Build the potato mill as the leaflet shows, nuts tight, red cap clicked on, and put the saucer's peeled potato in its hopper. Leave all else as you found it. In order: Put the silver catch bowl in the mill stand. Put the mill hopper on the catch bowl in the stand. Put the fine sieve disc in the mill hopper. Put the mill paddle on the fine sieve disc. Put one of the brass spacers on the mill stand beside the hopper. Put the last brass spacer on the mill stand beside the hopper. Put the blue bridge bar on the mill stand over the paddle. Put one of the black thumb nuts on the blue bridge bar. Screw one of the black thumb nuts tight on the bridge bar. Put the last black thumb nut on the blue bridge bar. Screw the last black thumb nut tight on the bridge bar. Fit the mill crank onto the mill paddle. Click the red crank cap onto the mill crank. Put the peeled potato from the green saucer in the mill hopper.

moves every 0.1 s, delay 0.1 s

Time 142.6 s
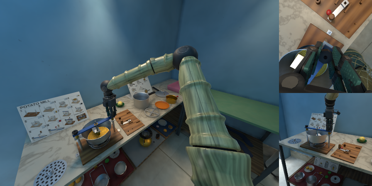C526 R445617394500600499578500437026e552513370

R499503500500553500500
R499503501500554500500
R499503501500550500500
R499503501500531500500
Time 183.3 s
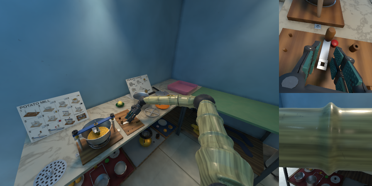C526 R473656424437570465453501588031e602581377

hold
hold
hold
hold
R500493499
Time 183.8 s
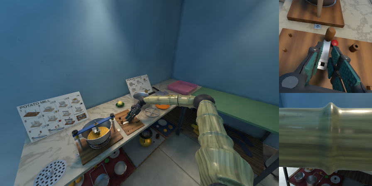C526 R473656424437570465453501588021e601581377

R500480499
R498462498
R496447496
R492439493500506500500
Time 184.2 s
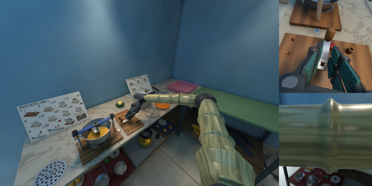C526 R473648423437570466453501588021e603578375

R486438489500516500500
R481443484500523500500
R478451481500525500500
R476458480500524500500
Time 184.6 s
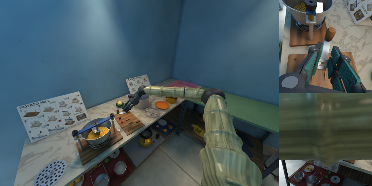C526 R467622419432570480473501596021e609567371

R475464478500522501500
R475470478500520501500
R475474478500520500500e490466497
R476480478500519500500
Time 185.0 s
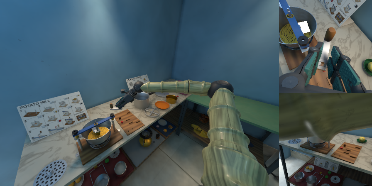C526 R456606410429570504507500600021e609553368

R476485478500518500500
R476488478499518500500
R474490477499518499500e470474505
R473494476500518499500e465480508
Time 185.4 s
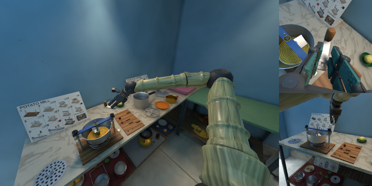C526 R446599401433570524534501594021e600537368

R472499476500519500500
R471500475500519501500
R467505470500520500500
R462510466500520500500
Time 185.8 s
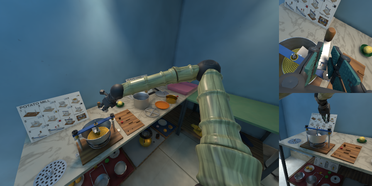C526 R434598390443571542559500581021e582527371

R465512469501515500500
R474509476501508500500
R487505487
R496502495
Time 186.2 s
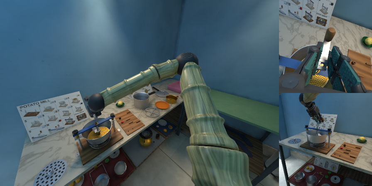C526 R420602378454571554576499565021e556520373

hold
hold
hold
R501501500500500501500
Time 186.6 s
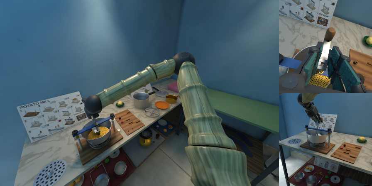C526 R418603376454571554576500565021e553520373

R503502499
R504504499501501501500
R503504499501501501500
R502504498
